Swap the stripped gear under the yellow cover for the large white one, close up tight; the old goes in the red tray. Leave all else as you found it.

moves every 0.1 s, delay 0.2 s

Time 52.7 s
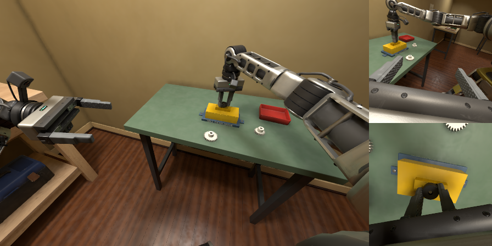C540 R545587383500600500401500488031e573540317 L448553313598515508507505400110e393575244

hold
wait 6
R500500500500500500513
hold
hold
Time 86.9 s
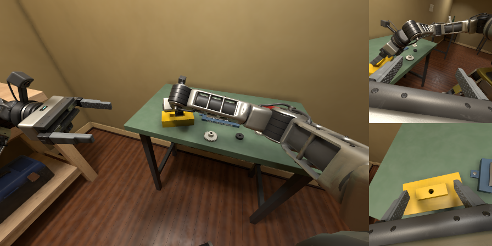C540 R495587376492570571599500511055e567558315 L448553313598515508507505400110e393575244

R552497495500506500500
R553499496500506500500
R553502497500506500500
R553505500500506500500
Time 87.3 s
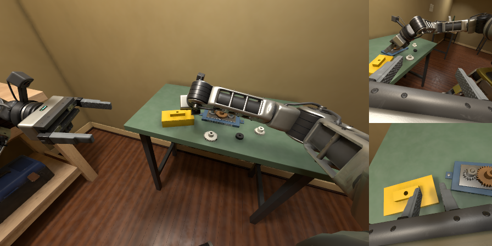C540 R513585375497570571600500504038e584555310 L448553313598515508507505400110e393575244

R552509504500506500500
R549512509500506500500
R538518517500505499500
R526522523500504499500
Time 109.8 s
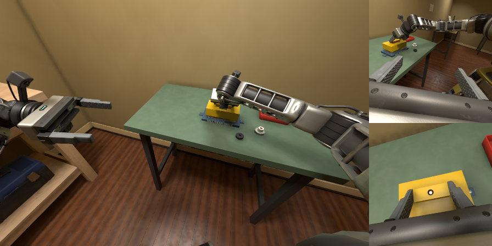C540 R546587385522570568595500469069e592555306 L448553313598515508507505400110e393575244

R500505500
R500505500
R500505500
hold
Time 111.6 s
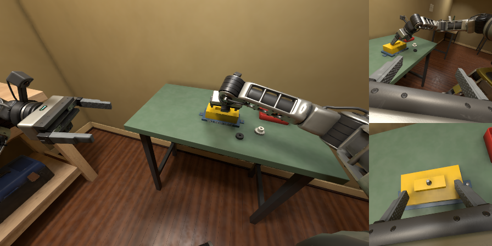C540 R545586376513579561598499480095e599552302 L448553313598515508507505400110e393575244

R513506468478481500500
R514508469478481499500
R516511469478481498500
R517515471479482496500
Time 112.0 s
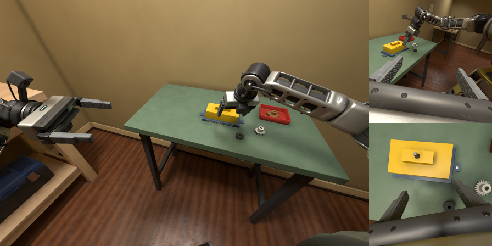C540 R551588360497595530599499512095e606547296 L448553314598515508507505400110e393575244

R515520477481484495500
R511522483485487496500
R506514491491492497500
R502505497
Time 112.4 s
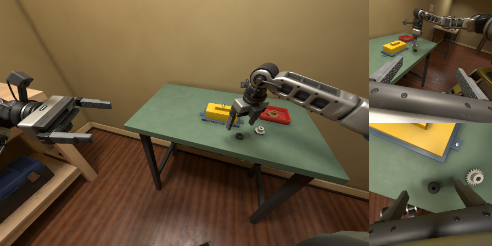C540 R557594351498600505594500533095e607547295 L448553314598515508507505400110e393575244

hold
hold
R500510500500500500460
R500518500500500500460
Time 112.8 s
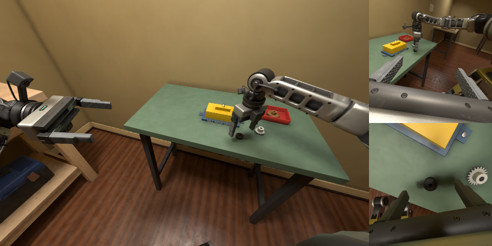C540 R558597349500600500593500538095e606548296 L449553313598515508507505400110e393575244

R500520500500500500460
R500515500501500500489
R500508500
R500502500500500500500
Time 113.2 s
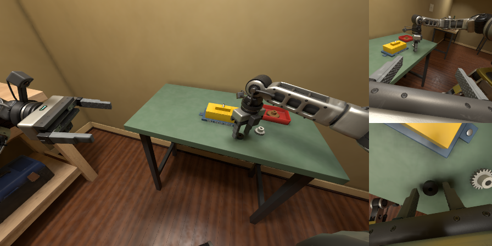C540 R558604349500600500593500538048e606550295 L448553313598515508507505400110e393575244

hold
R500500500
R500500500500500500460
R500500500500500500460
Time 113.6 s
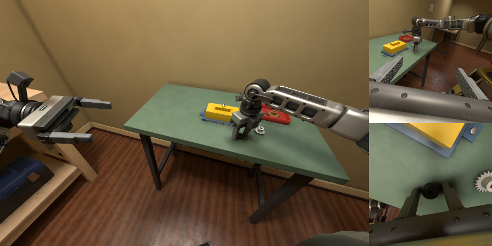C540 R558605349500600500593500538048e606550295 L448553313598515508507505400110e393575244

R500500500500500500490
R500500500500500500490
R500498500500500500490
R499489502500497500500
R498479506500492500500
R495472514500484500500
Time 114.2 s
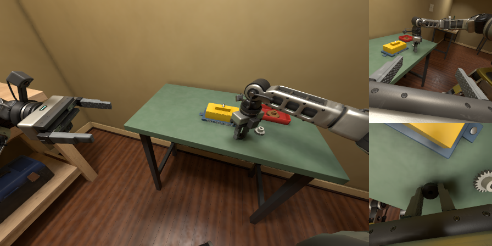C540 R558604349500600500592500538030e606550296 L448553313598515508507505400110e393575244

R492470522500478500500
R490471527500475500500
R490475529500473500500
R489478529500473500500
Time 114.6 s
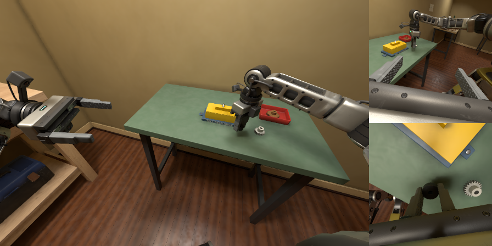C540 R555592356500600500580500561030e599547302 L448553314598515508507505400110e393575244

R489480530501473500500
R489482531501473500500
R488484532500474500500
R488489533500476499500
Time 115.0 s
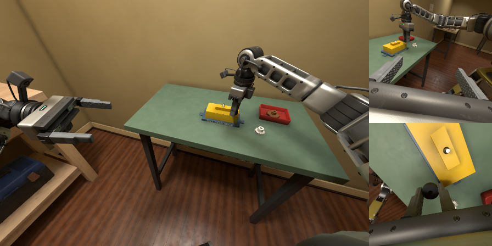C540 R550583369500600500550500587030e588543311 L448553313598516508507505400110e393575244

R489495532501479500500
R493504522501485500500
R497511511501491500500
R499509504
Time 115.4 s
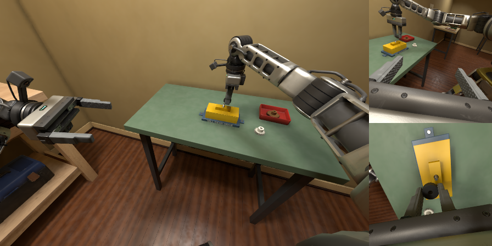C540 R546579382500600499519501598030e573538318 L448553313598515508507505400110e393575244

hold
hold
hold
R500501500
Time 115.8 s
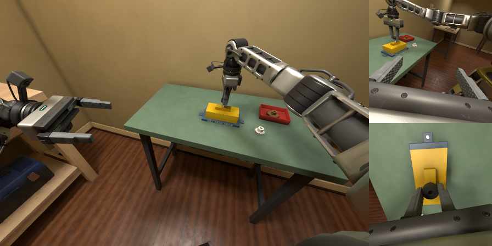C540 R545582384500600500514500599030e572539318 L448553313598515508507505400110e393575244

R500502499
R500503499
R501504500
R501505500
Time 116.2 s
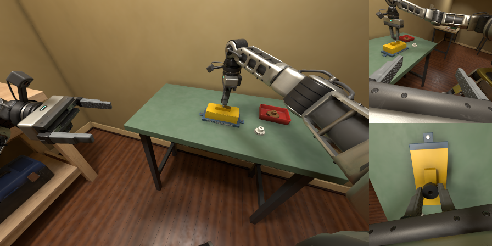C540 R545583383500600500514500599030e573539318 L448553313598515508507505400110e393575244

R500506500
R500506500
R500506500
R500505500
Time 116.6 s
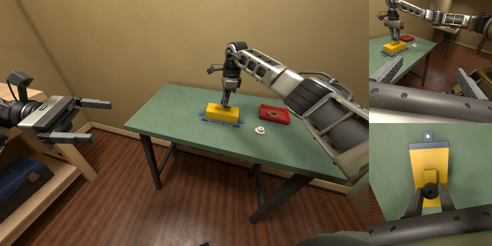C540 R545585383500600500514500599030e573540318 L448553313598515508507505400110e393575244

R500503500
hold
hold
R500501500500521500500
R500501500500543500500
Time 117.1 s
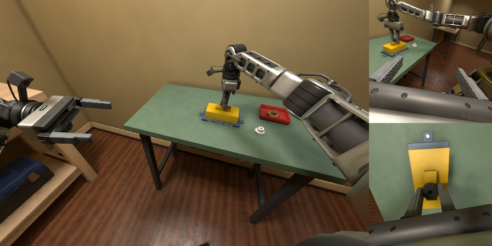C540 R545586384500600500514500599030e573541318 L449553313598515508507505400110e393575244

R500501500500552500500
R500501500500552500500
R500501500500552500500
R500501500500552500500
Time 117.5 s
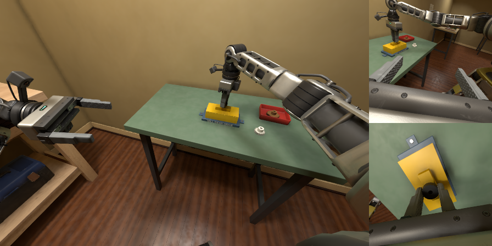C540 R545586383500600500567500575030e573542318 L449553313598515508507505400110e393575244

R500501500500553500500
R500501500500553500500
R500501500500552500500
R500501500500552500500
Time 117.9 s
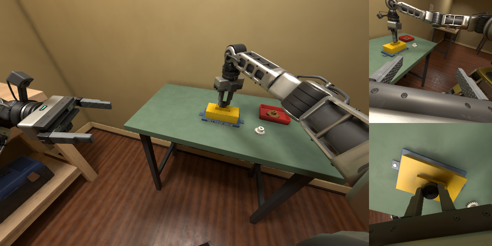C540 R545586384500600500600500507030e572543318 L448553313598515508507505400110e393575244

R500501500500553500500
R500501500500553500500
R500501500500553500500
R500501500500552500500
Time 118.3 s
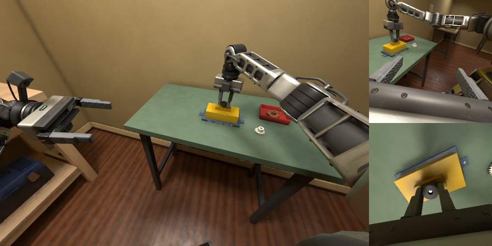C540 R545586383500600500576500435030e572544318 L448553313598515508507505400110e393575244

R500501500500552500500
R500501500500553500500
R500501500500553500500
R500501500500552500500
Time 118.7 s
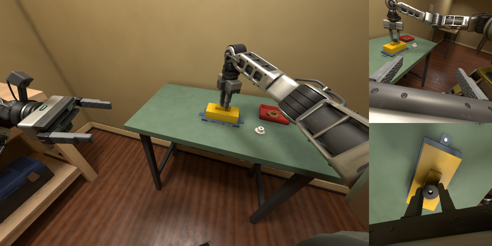C540 R545586383500600500500500400030e571545318 L448553313598515508507505400110e393575244

R500501500500552500500
R500501500500549500500
R500501500500531500500
R500501500500512500500
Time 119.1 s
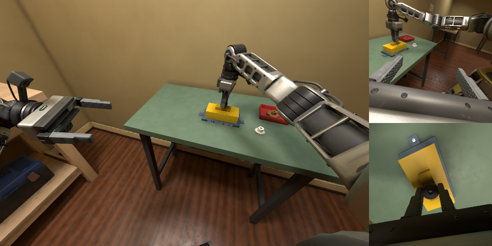C540 R545586383500600500438500422030e570546318 L449553313598515508507505400110e393575244

hold
hold
R500501500500499500514
hold
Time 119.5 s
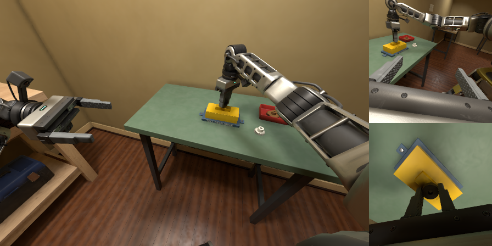C540 R545586384500600500424500435030e570546318 L448553313598515508507505400110e393575244

hold
hold
R501500500500496500500
R500500500500477500500
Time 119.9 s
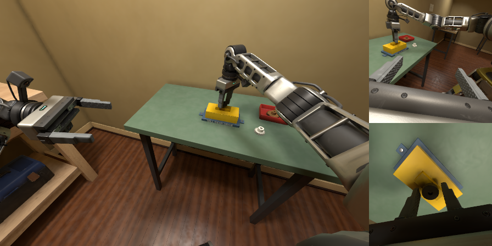C540 R545587383500600500424500435044e570546317 L448553313598515508507505400110e393575244

R500499500500457500500
R500499500500447500500
R500500500500444500500
R500500500500444500500
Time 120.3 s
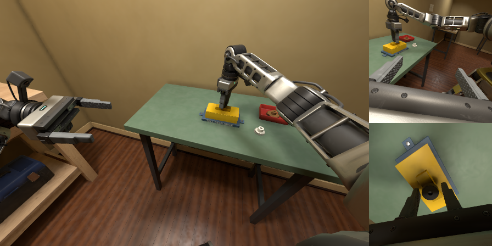C540 R545586383500600500458500409044e571545318 L448553313598515508507505400110e393575244

R500500500500444500500
R500500500500444500500
R500500500500444500500
R500500500500444500500e501500499
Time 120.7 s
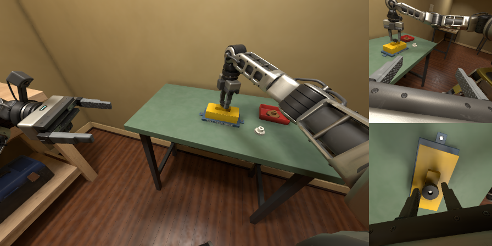C540 R545587383500600500538500407044e572543318 L448553313598515508507505400110e393575244

R500500500500444500500
R500500500500444500500
R500500501500445500500
R500500500500445500500
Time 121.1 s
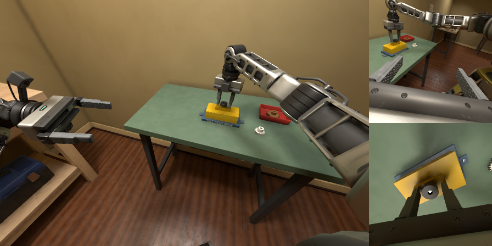C540 R545587383500600500594500465044e572543318 L448553313598515508507505400110e393575244

R500500500500444500500
R500499500500444500500
R500500500500444500500
R500500500500444500500
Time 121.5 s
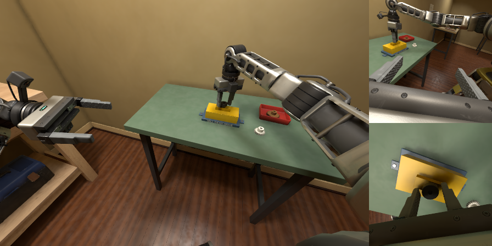C540 R545587383500600500589500545044e573541318 L449553313598515508507505400110e393575244

R500500500500444500500
R500499500500444500500
R500500500500444500500
R500500500500444500500
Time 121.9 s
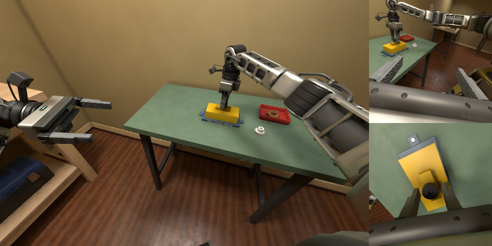C540 R545587383500600500528500596044e574540317 L448553313598515508507505400110e393575244

R500500500499444500500
R500500500499444500500
R500500501500444500500
R500500500500444500500
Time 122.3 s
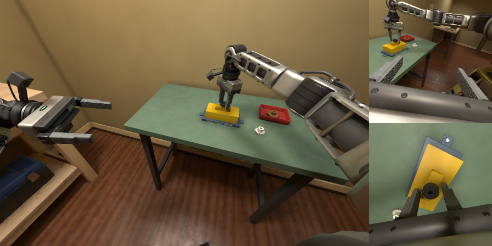C540 R545586383500600500448500585044e573539318 L448553313598515508507505400110e393575244

R500500500500444500500
R500500500500444500500
R500500500500448500500
R500500500500467500500
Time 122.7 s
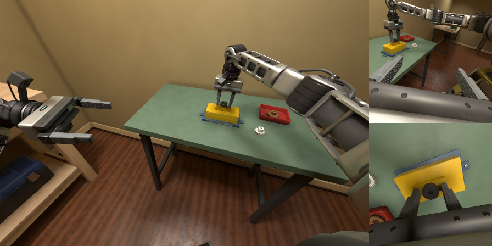C540 R545586384500600500402500520044e574538318 L448553313598515508507505400110e393575244

hold
hold
hold
R500500500500500500460
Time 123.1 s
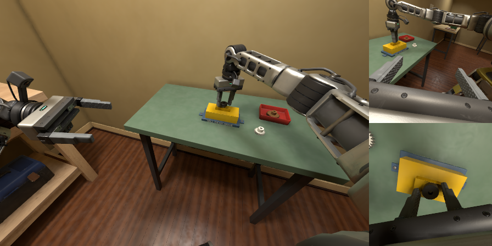C540 R545586383500600500402500481044e574538318 L448553313598515508507505400110e393575244

R500500500500500500460
R500500500500500500464
hold
R500500500500512500500
